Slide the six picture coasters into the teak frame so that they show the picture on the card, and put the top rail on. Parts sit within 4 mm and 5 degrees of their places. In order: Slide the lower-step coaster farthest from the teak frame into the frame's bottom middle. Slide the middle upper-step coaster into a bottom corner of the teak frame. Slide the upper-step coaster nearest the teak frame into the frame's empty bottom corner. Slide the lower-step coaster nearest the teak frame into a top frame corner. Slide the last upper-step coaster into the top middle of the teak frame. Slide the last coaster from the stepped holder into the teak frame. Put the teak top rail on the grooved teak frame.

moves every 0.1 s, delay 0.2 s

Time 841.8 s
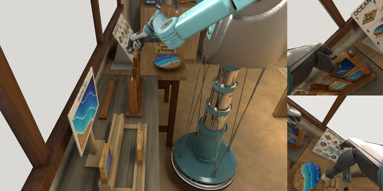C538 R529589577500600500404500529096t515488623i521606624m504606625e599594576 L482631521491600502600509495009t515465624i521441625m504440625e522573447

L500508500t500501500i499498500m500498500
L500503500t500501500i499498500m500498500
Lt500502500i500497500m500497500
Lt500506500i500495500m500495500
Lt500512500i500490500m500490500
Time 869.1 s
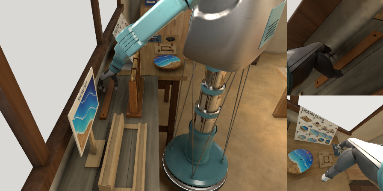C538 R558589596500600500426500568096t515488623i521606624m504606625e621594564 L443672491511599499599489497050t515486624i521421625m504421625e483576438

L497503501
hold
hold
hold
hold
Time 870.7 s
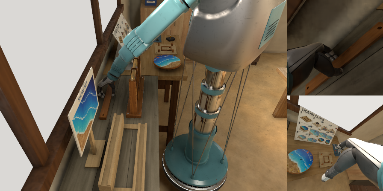C538 R558589596500600500426500568096t515488623i521606624m504606625e621594564 L441682491511599499599489497042t515481624i521424625m504423626e487581446

hold
Lt500496500i500504500m500505500
Li500505500m500504500
Lt500498500i500502500m500501500
Lt501489498i500506498m500502499
Lt501480495i500511497m500505498
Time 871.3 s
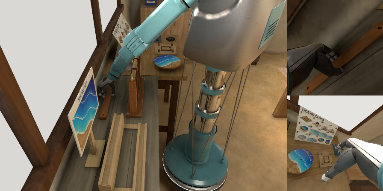C538 R558589596500600500426500568096t515488623i521606624m504606625e621594564 L441682492511599499599489497034t515479624i521430626m504429625e487581446

Lt502477494i499513496m500506498
L500498500t502477494i499515496m500508498
L500497500
L499497500
L500496500
L500493500
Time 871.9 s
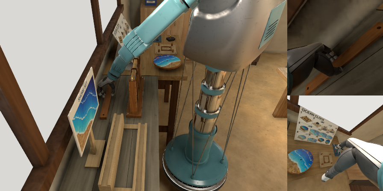C538 R558589596500600500426500568096t515488623i521606624m504606625e621594564 L441681492511599499599489497031t516476624i521430625m504430625e487580445

L502489500
L505482501e490489485
L509475501500501500500e488486481
L514469501e488484477
L517465502500501500500e489484477
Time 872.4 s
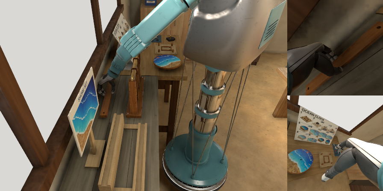C538 R558589596500600500426500568096t515488623i521606624m504606625e621594564 L442675492510599500599490497031t516476624i521430625m504430625e483576438

L517462502e490483479
L516460502e491483481
L513457501e491482483
L512456501e491482485
L511455502e492481487
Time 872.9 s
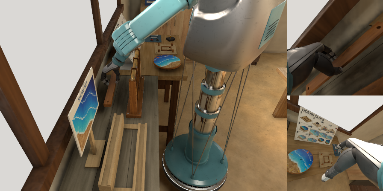C538 R558589596500600500426500568096t515488623i521606624m504606625e621594564 L451653493510600500599490496031t516476624i521430625m504430625e478567427

L511455501
L511455502
L514457501
L518460502t501478493m501508497
L522466502
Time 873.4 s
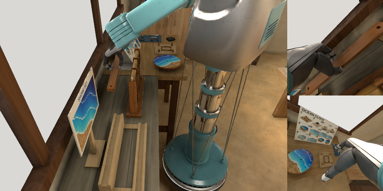C538 R558589596500600500426500568096t515488623i521606624m504606625e621594564 L457632493510600500599490496031t516476624i521430625m504430625e475559421

L528477502
L532487502e499502506
L534496502e500506509
L532500502
L525502501
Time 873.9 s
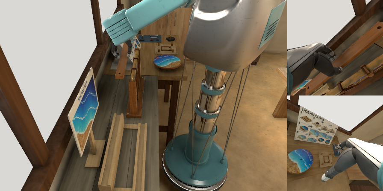C538 R558589596500600500426500568096t515488623i521606624m504606625e621594564 L473619494510600500599490496030t515476624i521430625m504430625e474558423

L516501501
L508501501
L504501500
L502500500
hold
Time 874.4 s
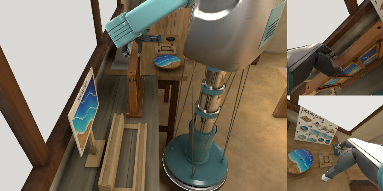C538 R558589596500600500426500568096t515488623i521606624m504606625e621594564 L480619494510599500599490496030t515476624i521430625m504430625e475562425

hold
hold
L501503500500501500500
L502506500500501501500
L502507500
L500506500
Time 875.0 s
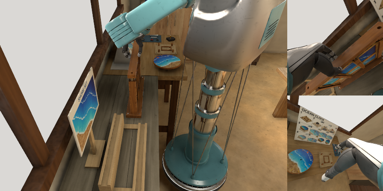C538 R558589596500600500426500568096t515488623i521606624m504606625e621594564 L481621494510600499599490495030t515476624i521430625m504430625e475562425

L500505500
L500505500
L500506500
L500507500
L500505500
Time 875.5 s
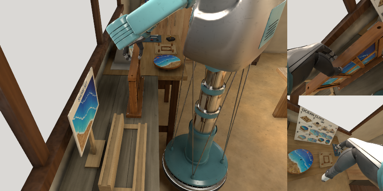C538 R558589596500600500426500568096t515488623i521606624m504606625e621594564 L481624494509600499599491495030t515476624i521430625m504430625e476564426

hold
hold
hold
L500500500t500489498i500508499m500505499
Lt500501500i500501500m500501500
Li500499500m500499500
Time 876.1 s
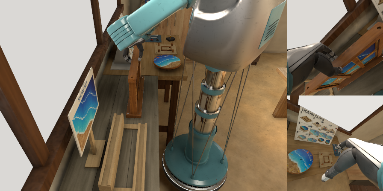C538 R558589596500600500426500568096t515488623i521606624m504606625e621594564 L481625494509600499599491495031t515476624i521430625m504430625e477564426

Lt500501500i500498500m500498500
Lt500501500i500498500m500497500
Lt500502500i500497500m500497500
Lt500509500i500492500m500492500
Lt500512500i500489500m500489500
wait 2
